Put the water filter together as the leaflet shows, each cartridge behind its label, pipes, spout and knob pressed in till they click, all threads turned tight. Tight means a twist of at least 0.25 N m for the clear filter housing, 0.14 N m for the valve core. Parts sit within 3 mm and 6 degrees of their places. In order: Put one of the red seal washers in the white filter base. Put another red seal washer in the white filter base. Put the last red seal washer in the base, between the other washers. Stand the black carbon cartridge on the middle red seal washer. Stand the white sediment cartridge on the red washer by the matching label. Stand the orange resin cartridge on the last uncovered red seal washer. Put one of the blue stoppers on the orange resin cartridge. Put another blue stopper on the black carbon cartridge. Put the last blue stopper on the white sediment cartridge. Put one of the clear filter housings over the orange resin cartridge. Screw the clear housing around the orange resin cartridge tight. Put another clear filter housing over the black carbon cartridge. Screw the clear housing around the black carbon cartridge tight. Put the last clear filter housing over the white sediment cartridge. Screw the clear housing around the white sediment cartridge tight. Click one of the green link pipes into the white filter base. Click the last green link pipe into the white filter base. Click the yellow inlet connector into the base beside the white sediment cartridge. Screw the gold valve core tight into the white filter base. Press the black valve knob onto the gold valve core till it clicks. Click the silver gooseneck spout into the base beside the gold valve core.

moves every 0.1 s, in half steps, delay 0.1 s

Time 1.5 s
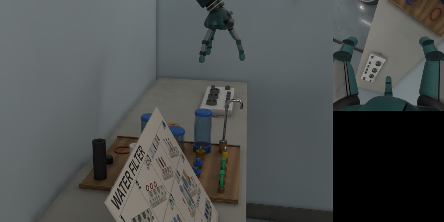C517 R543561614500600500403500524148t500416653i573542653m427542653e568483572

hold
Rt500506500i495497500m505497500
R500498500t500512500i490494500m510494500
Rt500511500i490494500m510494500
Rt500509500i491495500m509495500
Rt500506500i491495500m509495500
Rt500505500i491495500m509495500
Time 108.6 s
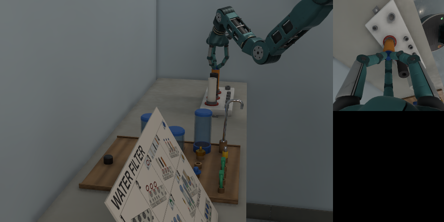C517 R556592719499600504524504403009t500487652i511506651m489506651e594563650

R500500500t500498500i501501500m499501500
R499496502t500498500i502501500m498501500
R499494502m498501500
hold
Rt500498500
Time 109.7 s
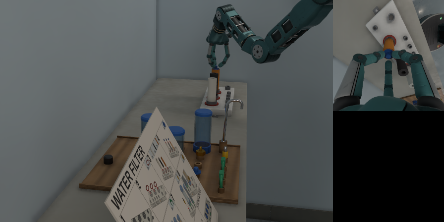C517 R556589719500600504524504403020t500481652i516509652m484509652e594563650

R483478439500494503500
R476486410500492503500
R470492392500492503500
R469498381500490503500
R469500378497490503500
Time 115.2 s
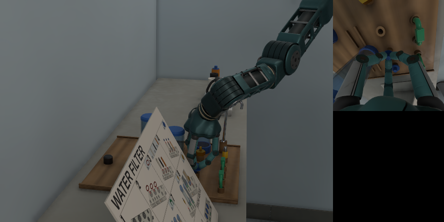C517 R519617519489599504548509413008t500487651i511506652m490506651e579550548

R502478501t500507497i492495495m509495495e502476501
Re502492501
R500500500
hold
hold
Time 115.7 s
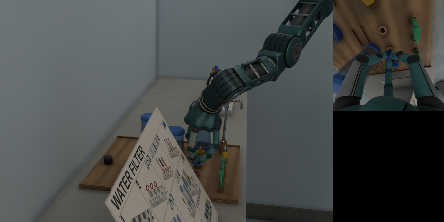C517 R519614520489599504548509413009t500487652i511506652m490506652e579544548

hold
R505490509
R509480520499498502500
R512468541
R513456560500496503500t500508496i491494495m510494494
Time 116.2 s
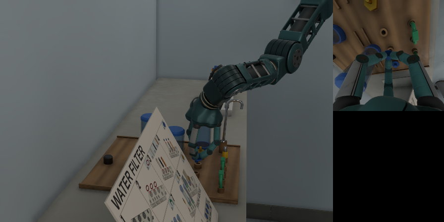C517 R521611522488599504548509413009t500487652i511506652m490506652e581549551

R504440576t500510495i489493493m511493493
R496430590500496503500t500511495i488492493m513492493
R484428598i488492493
R477434606502498501500i488492493
R479444613i488492493m513491492
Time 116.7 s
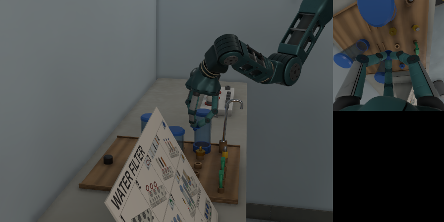C517 R520594545485599503551510414008t500487652i511506652m490506652e586562565

R486456618i488492493m513491492
R496468624i488492493m512491492
R505478626501502498500i488492493m512491492
R515486626501504498500i488492493m512491492
R522492624501504498500t500509495i490493494m510492493
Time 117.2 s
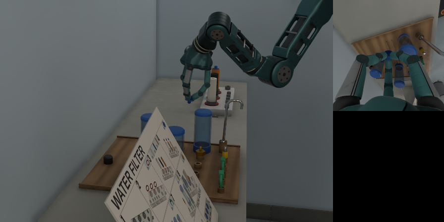C517 R518584577486599503550510414008t500487652i511506652m490506652e584567579

R527498624500506497500t500507497i493494496m508494495
R530498624500506497500t500508496i491494495m509493494
R533498623500506497500t500507497i493494496m508493495
R537500621500506497500t500507496i493494495m508493495
R539502623501506496500i493494495m508493495
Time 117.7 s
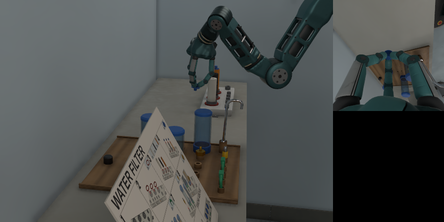C517 R526584611488599503546508412009t500487652i511506652m490506652e589572595

R537500621500506497500i493494495m508493495
R537500621500508497500i493494496m508493495
R537500621501508498500i493494496m508493495
R536500623501506498500i493494496m508493495
R536500623501506498500i493494496m508493495
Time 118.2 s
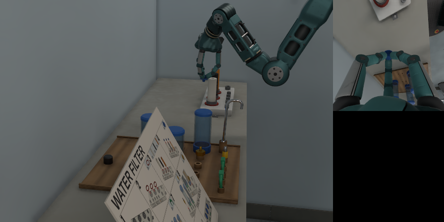C517 R536584643491600502541506409009t500487651i511507652m490506652e593573609

R534498622501506498500t500508496i491493495m509492494
R536500620501506498500i492493495m508492494
R536498620503506500500t500509496i491493495m510491494
R536498620503506500500t500508497i492493496m508492495
R533500610502506501500t500509496i491493495m510491494
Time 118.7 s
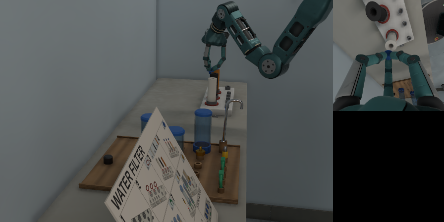C517 R546584676492600503536506407009t500487651i511506652m490506652e595571624

R529504597500506500500t500510495i489492493m511490492
R522510570t500511495i489491493m512490492
R513514547503504500500i489491493m512490492
R506512524t500509495i491493494m509491493
R502508507t500507496i494494496m507492495
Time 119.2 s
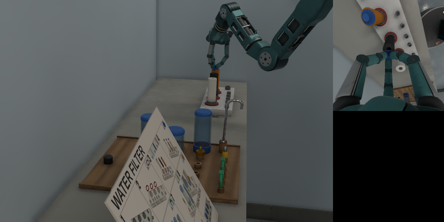C517 R552586696492600503532506405008t500487652i511506652m490506652e597567636

Ri494494496m507492495
R500502497i494494496m507492495
Rt500508496i493494496m507492495
Ri493494496m507492495
Ri493494496m507492495
R498502499499500494500i494494496m507492495
